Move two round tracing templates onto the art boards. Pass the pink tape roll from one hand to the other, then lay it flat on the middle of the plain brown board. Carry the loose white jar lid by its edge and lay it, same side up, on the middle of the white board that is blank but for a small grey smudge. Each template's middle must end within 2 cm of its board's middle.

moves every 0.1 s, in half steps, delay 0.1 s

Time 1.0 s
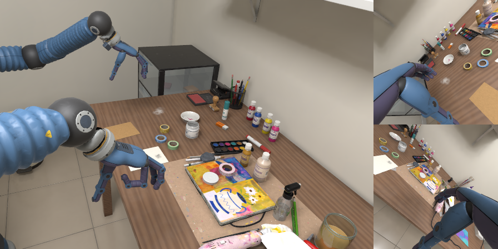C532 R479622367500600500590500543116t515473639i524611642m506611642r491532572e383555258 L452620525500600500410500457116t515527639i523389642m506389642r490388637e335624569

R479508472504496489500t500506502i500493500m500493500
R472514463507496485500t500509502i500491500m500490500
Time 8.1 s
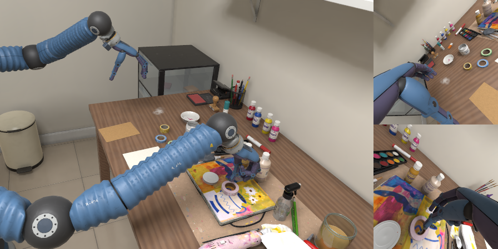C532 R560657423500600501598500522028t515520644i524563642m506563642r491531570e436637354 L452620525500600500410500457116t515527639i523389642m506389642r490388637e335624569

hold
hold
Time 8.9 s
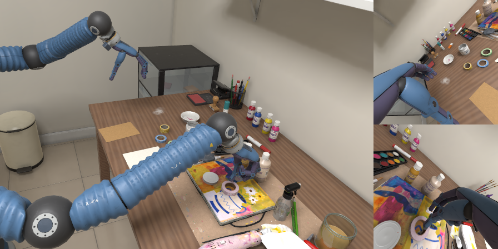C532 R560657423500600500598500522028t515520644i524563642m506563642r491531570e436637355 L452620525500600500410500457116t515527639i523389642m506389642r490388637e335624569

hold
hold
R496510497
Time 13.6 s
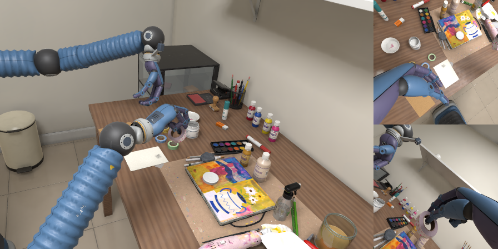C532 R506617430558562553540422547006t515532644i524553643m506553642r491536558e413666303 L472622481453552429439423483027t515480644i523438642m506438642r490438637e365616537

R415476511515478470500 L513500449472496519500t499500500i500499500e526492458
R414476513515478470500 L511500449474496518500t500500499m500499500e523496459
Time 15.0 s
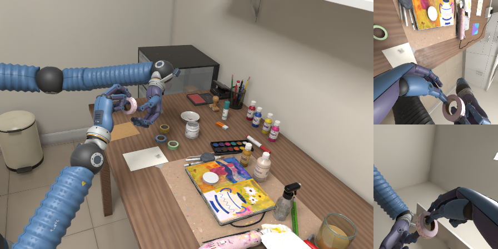C532 R465606446549507587472407524006t515532644i524553642m506553642r491536558e404669291 L473619451450490414473407526025t515478644i523439642m506439642r490438637e372629522

L496496501
hold
hold
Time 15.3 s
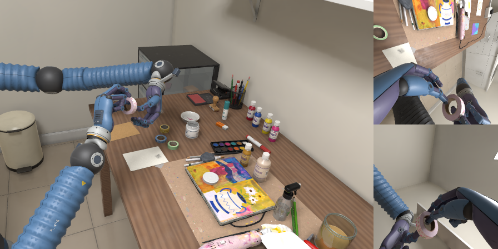C532 R465606446549507587472407524006t515532644i524553642m506553642r491536558e404668291 L473619451450490414473407526025t515478644i523439642m506439642r490438637e372629522

L496494501
R498496500 L494494501
hold
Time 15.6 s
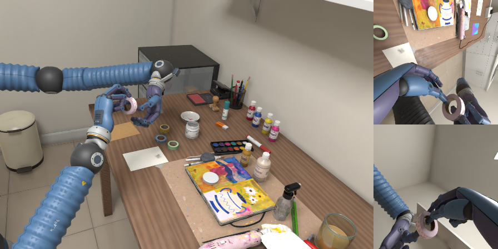C532 R465606446549507587472407524006t515532644i524553642m506553642r491536558e404668291 L473619451450490414473407526025t515478644i523439642m506439642r490438637e372629522

hold
hold
L492492488
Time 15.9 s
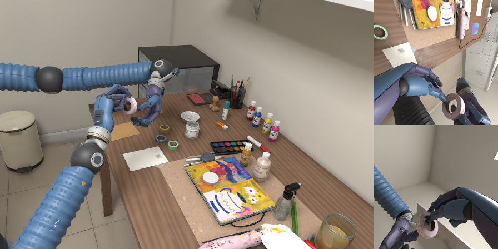C532 R465606446549507587472407524006t515532644i524553642m506553642r491536558e404668291 L472619451450490414473407526025t515478644i523439642m506439642r490438637e372629522

L486488477500502500500
L482486474500502502500
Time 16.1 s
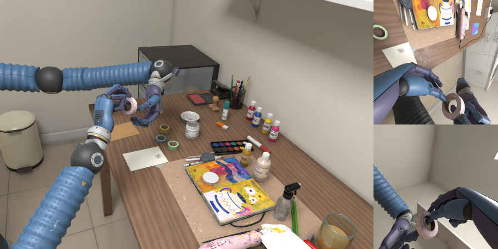C532 R465606446549508587472407524006t515532644i524553642m506553642r491536558e404668291 L472619450450490414473407526025t515478644i523439642m506439642r490438637e372630523

L482486476t500498500i500501500m500501500r500502500
L485488483498500500500t500496500i500504500m500504500r500504500
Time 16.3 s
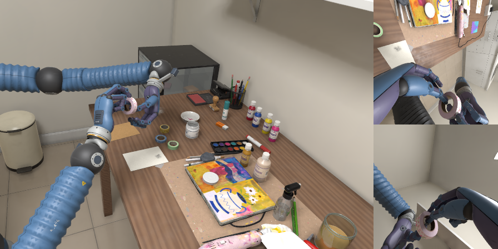C532 R465606446549507587472407524006t515532644i524553642m506553642r491536558e404668291 L471618448450490414473407526025t515478644i523439642m506439642r490438637e371630522

L488488490
Li500499500m500499500r500504500
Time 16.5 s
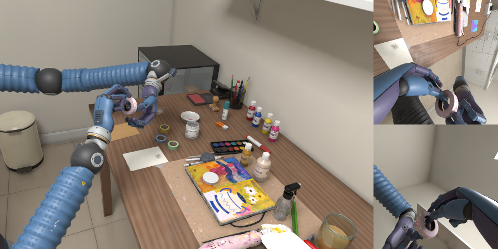C532 R465606446549507587472407524006t514532644i524553642m506553642r491536558e404668291 L469617445450489414474407527023t515478644i523439642m506439642r490439637e371631523

L494494497t500493500i500501499m500499499
L496496499t501487500i499504498m500501499
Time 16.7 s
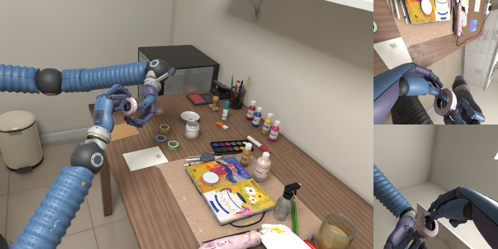C532 R465606446549508587472407524006t514532644i524552642m506553642r491536558e404668291 L469616444450489414474408527019t515476644i523442642m506442642r490442637e371632523

Lt501489500i499504498m500502499
Lt501488500i499503499m500502499
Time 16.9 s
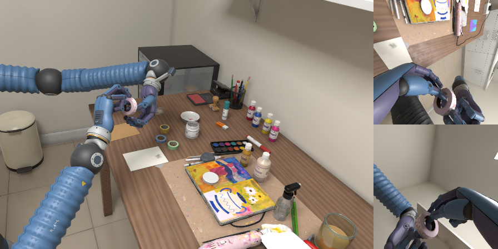C532 R465606446549508587472407524006t514531644i523552642m506552642r491536558e404668290 L469616444450489414474408527015t515472644i522443641m506441641r490444637e371632523

Li500502499
Rt502516499 Lt501487499i500506499m500504500r500503500
Lm500504500
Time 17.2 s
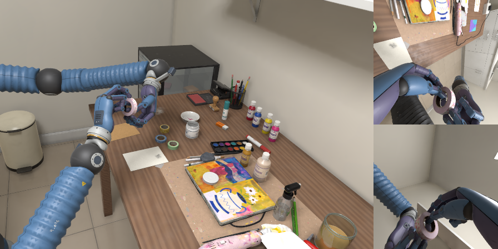C532 R465606446549508587472407524007t514530644i523552642m506552642r491536558e404668290 L468616444450489414474408527010t515469645i522445640m506443640r490444637e371632523

Lr500503500
Lt501486499i499507498m500504499r500502500
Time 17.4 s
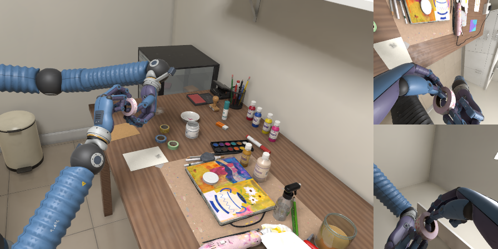C532 R465606446549508587472407524007t514530644i523552642m506552642r491536558e404668291 L468616444450489414474408527008t515468645i522445641m506444641r490446637e371632523

Lr500502500
hold
Rt502512499i499494497m500494497
Rt501504500i500498499m500498499
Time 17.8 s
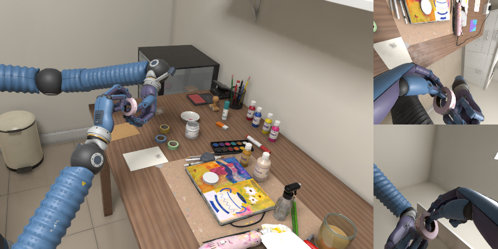C532 R465606446549508587472407524007t514530644i523552642m506552642r491536558e404668290 L468616444450489414474408527008t515468645i522446641m506445641r490449637e371632523

Rt500499500i500501500m500501500
hold
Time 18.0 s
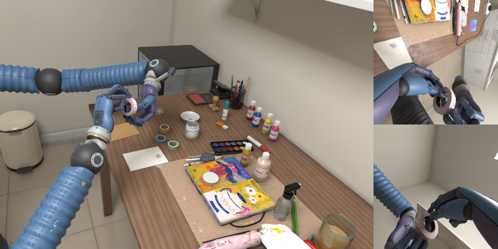C532 R465606446549508587472407524008t515529644i524552642m506552642r491536558e404668290 L468616444450489414474408527008t515468645i522446641m506445641r490449637e371632523

Ri500501500m500501500
Rt500501500i500501500m500501500 Lt502491499i499505498m500502499
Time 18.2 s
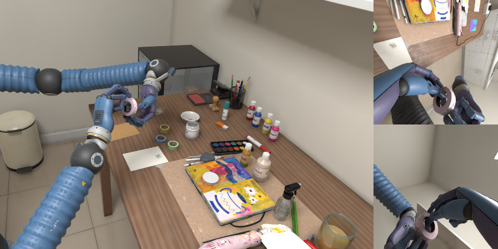C532 R465606446549508587472407524010t514528644i524553642m506553642r491536558e404668291 L468616444450489414474407527008t515468645i522446641m506445641r490449637e371632523

Rt500498501i500503500m500503500
Ri500503500m500503500
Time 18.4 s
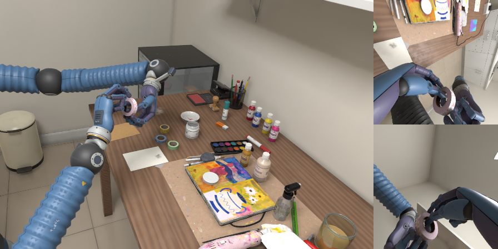C532 R465606446549508587472407524011t514527644i524553642m506554642r491536558e404668291 L469616444450489414474407527008t515468645i522446641m506445641r490449637e371632523

Rt500498500
Rt500499500
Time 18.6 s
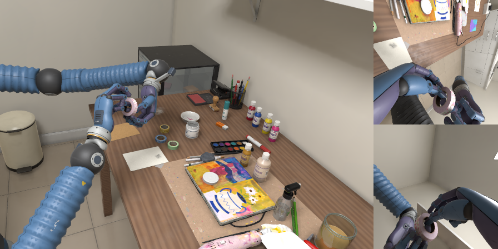C532 R465606446549507587472407524015t514525645i524556642m506556642r491536558e404668291 L468616444450489414474407527008t515469644i522446641m506445641r490449637e371632523

R496496497 L497496504
R489492482t500501500 L505502515502500498500
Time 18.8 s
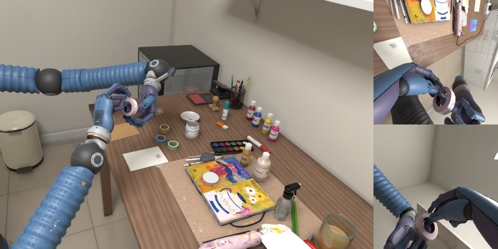C532 R465606446549507587472407524017t514524645i524556642m506556642r491536558e404668291 L469616444450489414474407527008t515468644i522445641m506445641r490449637e371632523

R486488465500502502500i500501500m500501500r500499501 L513506531505500495500
R499492457494506509500r500498506 L513508541513502486500
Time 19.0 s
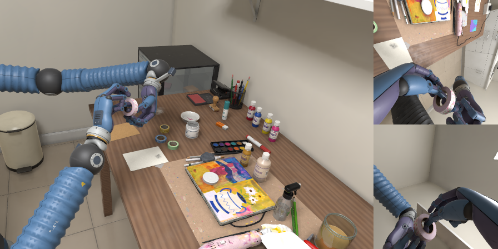C532 R465605445549507587472407524017t514525645i524556642m506556642r491536558e403668289 L469616445450490414473407527008t515468644i522445641m506445641r490449637e371631523

R519498461489512518500t501498500i500503500m500503500r500496508 L508508544520504479500e505458509
R538508470486516524500t501494500i500506500m500506500r500497508 L502506547525504474500
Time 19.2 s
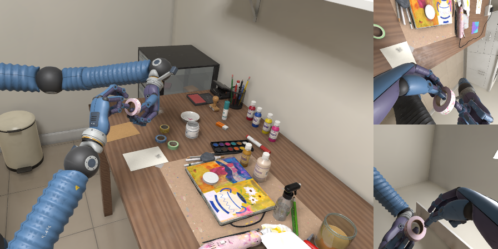C532 R464605440551510586475407526017t514525645i524557642m506557642r491535560e401667285 L471618450449495414470408523008t515468644i522445641m506445641r490449637e371629523

R548514480485518526500t500491500i500509500m500509500r500498506 L498508548525504472500
R555516487485518528500t500489499i500511500m500510500r500499504 L493508550526504470500
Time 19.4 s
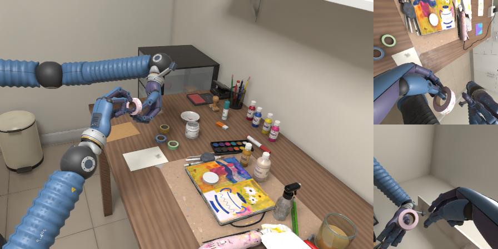C532 R469607436554519582485406532022t515523645i524560642m506560642r491532566e400668285 L472620455448507415462409516008t515468644i522445641m506445641r490449637e371624526

R556518494485518528500t500489499i500511500m500511500 L489508549528504470500
R555518498483518525500t500489499i500511500m500511500r500500501 L484508546527506472500
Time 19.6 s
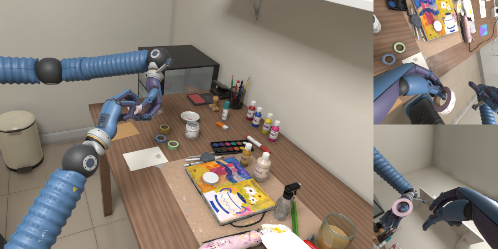C532 R475609435556529577496407537036t515516645i524567642m506567642r491531569e400670287 L471622460448521417452412508008t515468644i522445641m506445641r490449637e369622530

R557518500483518525500t500489499i500510500m500511500 L482508546527506472500
R557518500483518527500t500489499i500510500m500510500r500500501 L480508545526504470500
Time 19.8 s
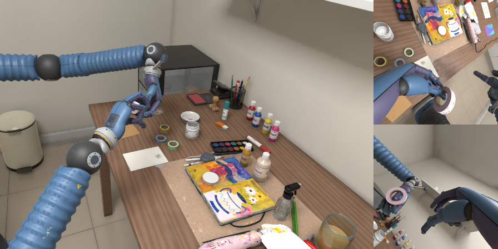C532 R481612434558539572508410543050t515509644i524574642m506574642r491531570e402670290 L470624465449534421444417501008t515468644i522445641m506445641r490449637e367620535

R559518502485518528500 L476508544526504470500
R558518504485518526500t500496499 L474508544525504472500e465488549
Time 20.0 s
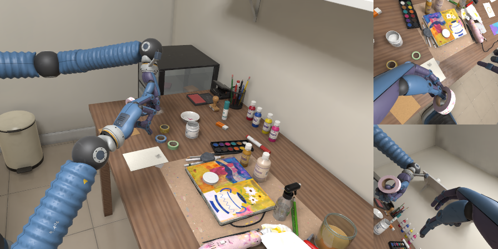C532 R486615433558546567517413546061t515504644i524579642m506579643r491531570e405670293 L469625469451544425437422496008t515468644i522445641m506445641r490449637e363619540

R558518506483518525500 L472508542525504472500
R558518504483518527500 L470508541527504472500
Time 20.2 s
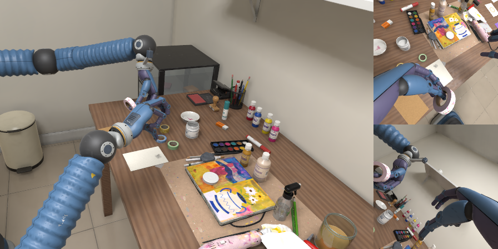C532 R494618433556558559531419550071t515498643i524584642m506584642r491531571e408669298 L466628475456558432428432488008t515468644i522445641m506445641r490449637e359618546

R558522506483518527500 L468510541527504472500
R558522504483518525500 L471512539525504472500
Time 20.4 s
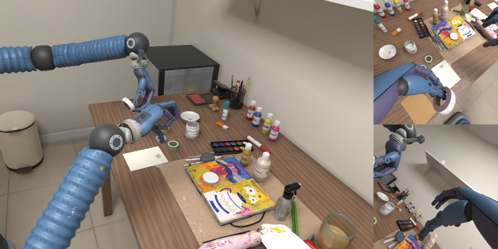C532 R499620434554564554539424552071t515498642i524584642m506584642r491531571e412667302 L464629478461566436422439484008t515468644i522445641m506445641r490449637e354617552

R556522506485518526500 L471514539525506472500
R556524504485518526500 L471518538525506472500
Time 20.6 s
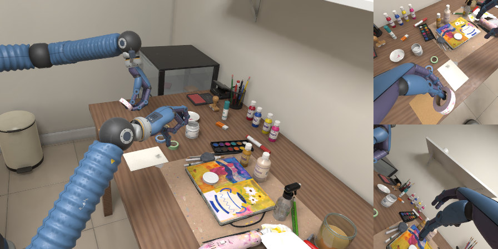C532 R505624434551573546550432553071t515498642i524584642m506584642r491531571e416664307 L462631483467576444416449480008t515468644i522445641m506445641r490449637e349617557

R556528506483518525500 L471522536525504472500
R556530504483518527500 L472528532525504472500
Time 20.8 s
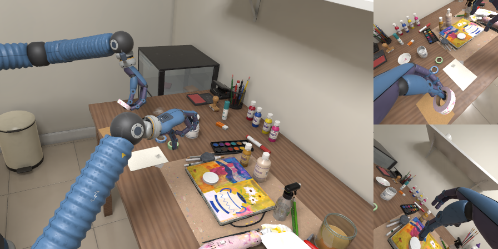C532 R513628434544581538562442553071t515498642i524584642m506584642r491531571e419662312 L459635489476586455410463477008t515468644i522445641m506445641r490449637e344617562

R554532505483518527500 L472530530525504472500e455508537
R554534504483518525500 L475534526527504472500
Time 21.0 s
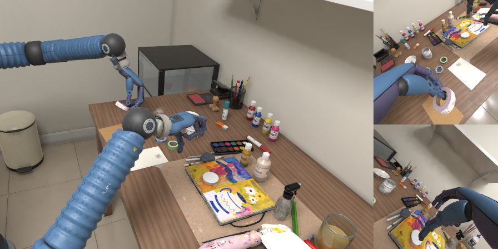C532 R518632434538588530571452552071t515498642i524584642m506584642r491531571e423659318 L457638493485592463407475475008t515468644i522445641m506445641r490449637e339618566

R552536505483518525500 L475536524527504472500
R550536503485518526500 L478540519525506472500
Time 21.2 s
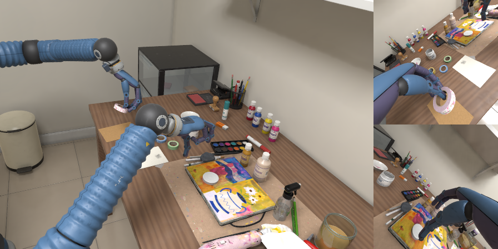C532 R524637434530593522578463550071t515498642i524584642m506584642r491531571e426656324 L455642496494596473404487475008t515468644i522445641m506445641r490449637e334618570

R546542506485518526500 L481544517525506472500
R542546503483518525500 L481548513525504472500
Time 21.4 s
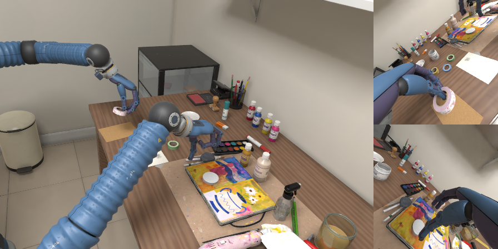C532 R529641434522596515584473546071t515498642i524584642m506584642r491531571e428653330 L453647498503598482403499476008t515468644i522445641m506445641r490449637e329620573

R538548503483516525500 L484548509525504472500
R532544502486514522500 L487544504523504476500
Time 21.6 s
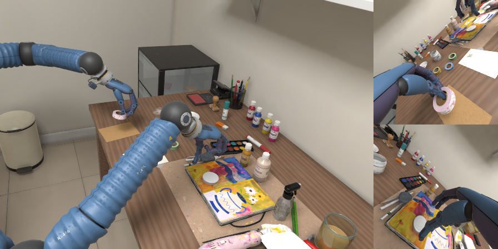C532 R534647434513599509590485542071t515498642i524584642m506584642r491531571e431651337 L452652501513599492403511478008t515468644i522445641m506445641r490449637e325623575

R524540502489512516500 L492538501518504479500e483526505
R514534500492508509500 L494530501513502486500
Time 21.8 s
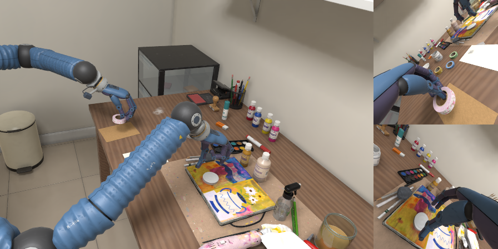C532 R537652433504600503592495538071t515498642i524584642m506584642r491531571e432648343 L451657501522597500404522481008t515468644i522445641m506445641r490449637e322627576

R508524499 L496522499i499507498m500503499
R502512498 L496514499
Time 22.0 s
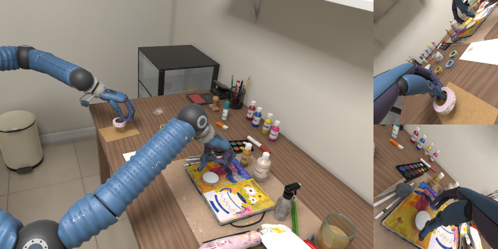C532 R539657434500600500594500535071t515498642i524584642m506584642r491531571e433647346 L451661502528596504406528483008t515468644i522445641m506445641r490449637e321629577

R500504498 L498504500
hold
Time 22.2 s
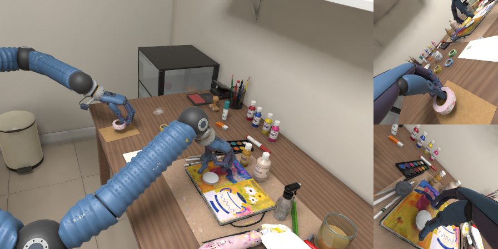C532 R539658433500600500594500534071t515498642i524584642m506584642r491531571e433648346 L451663502528596505406529483008t515468644i522446641m506445641r490449637e320630577

hold
hold
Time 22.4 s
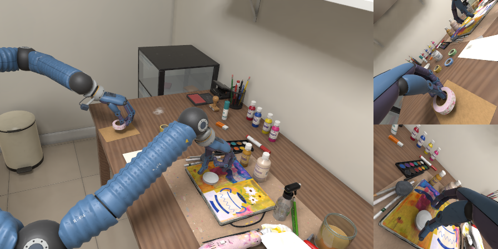C532 R539659433500600500594500535071t515498642i524584642m506584642r491531571e433648346 L451663502528596505406529483008t515469644i522446641m506445641r490449637e320630577

R498496500 L498496500500500498500
hold
R498496498
